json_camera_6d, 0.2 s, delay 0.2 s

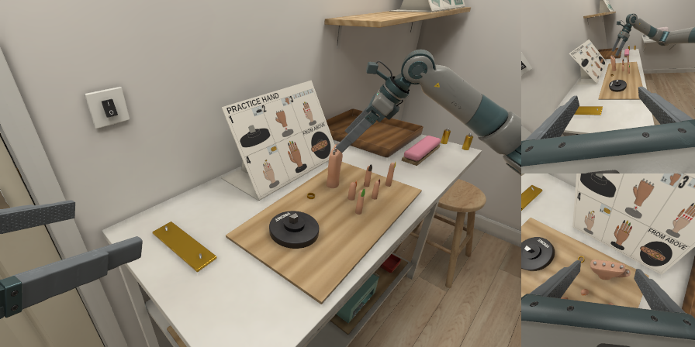R 253 -104 909, -50 60 63, 41 -47 78, 116. L -203 68 376, 52 -10 85, 84 26 -48, 128. Base. Camera 555, -3 -86 -51
{"right": {"position": [0.253, -0.104, 0.909], "rotation": [-0.763, -0.646, 0.013, 0.414, -0.473, 0.778], "gripper": 0.116}, "left": {"position": [-0.203, 0.068, 0.376], "rotation": [0.170, -0.961, -0.217, 0.837, 0.257, -0.484], "gripper": 0.128}, "base": [0.000, 0.000, 0.000]}

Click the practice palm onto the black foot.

{"right": {"position": [0.246, -0.091, 0.921], "rotation": [-0.762, -0.647, 0.013, 0.415, -0.474, 0.777], "gripper": 0.116}, "left": {"position": [-0.203, 0.067, 0.376], "rotation": [0.169, -0.961, -0.218, 0.837, 0.257, -0.484], "gripper": 0.128}, "base": [0.000, 0.000, 0.000]}
